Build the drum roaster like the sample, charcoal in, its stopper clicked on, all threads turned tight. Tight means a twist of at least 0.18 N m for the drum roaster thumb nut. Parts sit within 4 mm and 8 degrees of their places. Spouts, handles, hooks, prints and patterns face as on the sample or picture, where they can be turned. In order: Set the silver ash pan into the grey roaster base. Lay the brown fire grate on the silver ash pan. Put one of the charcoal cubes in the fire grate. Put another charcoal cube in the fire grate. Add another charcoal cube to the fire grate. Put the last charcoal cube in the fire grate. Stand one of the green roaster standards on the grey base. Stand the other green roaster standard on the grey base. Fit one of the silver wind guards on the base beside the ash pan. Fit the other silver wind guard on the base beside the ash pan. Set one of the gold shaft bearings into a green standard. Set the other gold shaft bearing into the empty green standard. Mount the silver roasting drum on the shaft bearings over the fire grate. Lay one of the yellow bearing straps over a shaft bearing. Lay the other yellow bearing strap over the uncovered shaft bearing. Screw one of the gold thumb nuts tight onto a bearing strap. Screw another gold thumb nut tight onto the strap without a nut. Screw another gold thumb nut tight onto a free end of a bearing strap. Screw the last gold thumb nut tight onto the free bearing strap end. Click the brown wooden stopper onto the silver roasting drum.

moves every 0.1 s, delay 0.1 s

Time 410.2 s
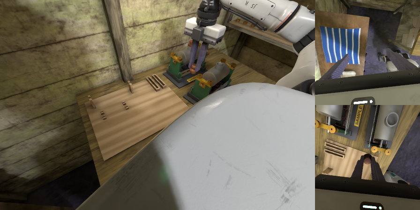C550 R543586375499600500568500426023e600539329 L360566231500600500570500572128e398500166 E454550

R547485518500501500500
R547487518500501499500
R545492517500502499500e503504495
R533502512e504505495
R520511507e503505494
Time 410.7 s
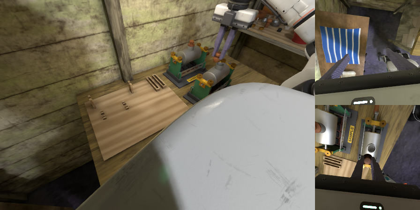C550 R569579384499600499566500425023e604540324 L360566231500600500570500572128e398500166 E454550

R509509503
hold
R499501500
hold
hold
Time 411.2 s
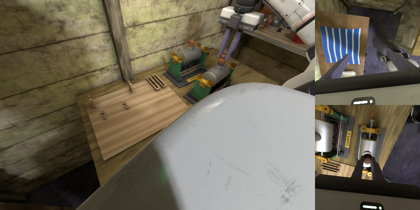C550 R574582386500600500566500425023e605542323 L360566231500600500570500572128e398500166 E454550

hold
R500504501501500499500
R500509501
R500511500
R500510500
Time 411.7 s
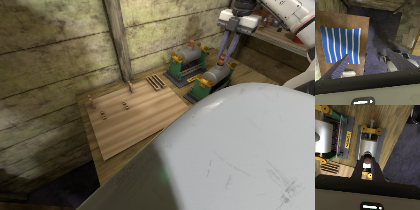C550 R574585386501600501566500425023e606542323 L360566231500600500570500572128e398500166 E454550

R500509500
R499508500
R499508500
R500508500
R501512500
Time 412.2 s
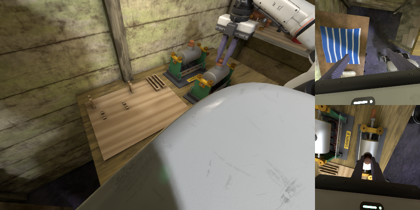C550 R574588387500600501566501425023e607542322 L360566231500600500570500572128e398500166 E454550

R501515500
R501517500
R501520500
hold
R501521500
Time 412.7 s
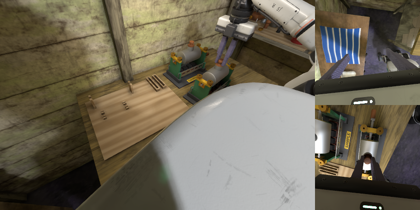C550 R574589387501600502566501425023e607542322 L360566232500600501570500572128e398501167 E454550

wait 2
R501515500
R501510500
R501505500
R501501500
R501499499500499501500
